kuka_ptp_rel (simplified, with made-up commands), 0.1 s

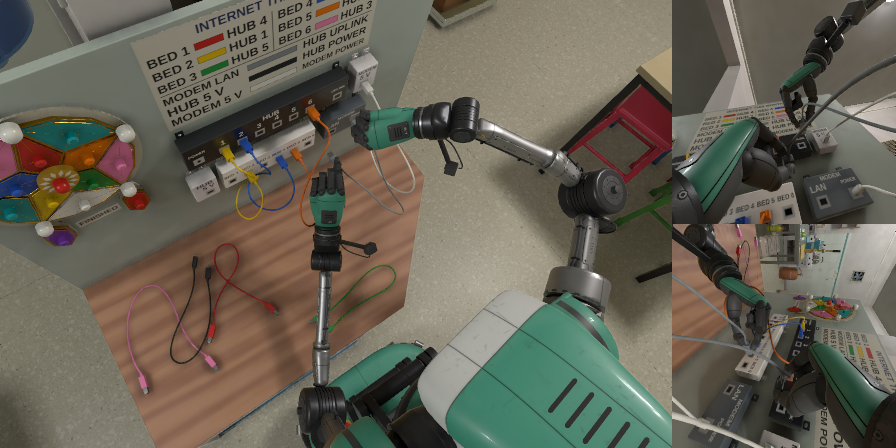R joints 113 57 -79 101 -84 47 120, 622 -138 353, 80 0 -60, 1 100 2, 3, tips 15 34 124, 16 58 125, 7 45 62, -11 43 56, -22 41 51. L joints 33 1 -33 91 19 23 -4, 611 -80 264, 83 -55 9, 5 -9 -99, 1, tips 16 -35 124, 16 -57 125, 6 -45 63, -10 -43 56, -22 -42 51. Torso joints 191. Base. Camera 238 261 1099, 28 -29 -92, -55 -83 9

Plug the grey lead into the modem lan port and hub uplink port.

R: PTP_REL {A1 -0.48, A2 -1.47, A3 0.02, A4 -2.49, A5 0.25, A6 -0.79, A7 -1.89}
R: GRIP(0.0)
L: PTP_REL {A1 2.99, A2 -1.09, A3 -2.04, A4 -5.16, A5 5.64, A6 1.88, A7 -3.91}
L: GRIP(0.0)
L: SET_thumb({thumb_x 0.5, thumb_y -2.6, thumb_z -1.0})
L: SET_index({index_x 0.9, index_y 3.0, index_z -1.6})
